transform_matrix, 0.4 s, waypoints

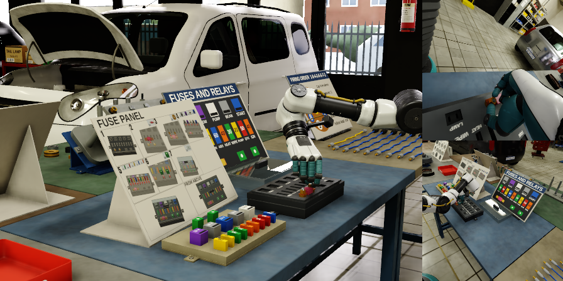R 537 -309 56, 0 15 -99, 1 99 15, 7, tips 18 31 106, 18 62 108, 7 43 74, -10 40 66, -22 39 60. Base. Camera 1089 1041 457, -21 -96 -19, -98 21 1
matrix: -1.000 0.007 0.002 0.537 0.007 0.989 0.150 -0.309 -0.001 0.150 -0.989 0.056; gripper: 0.007; thumb: 0.018 0.031 0.106; index: 0.018 0.062 0.108; middle: 0.007 0.043 0.074; ring: -0.010 0.040 0.066; little: -0.022 0.039 0.060
base: 0.000 0.000 0.000

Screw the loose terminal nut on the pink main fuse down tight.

matrix: -1.000 0.027 0.004 0.537 0.027 0.988 0.152 -0.309 0.000 0.152 -0.988 0.056; gripper: 0.000; thumb: 0.018 0.036 0.106; index: 0.019 0.056 0.108; middle: 0.007 0.044 0.074; little: -0.021 0.039 0.060
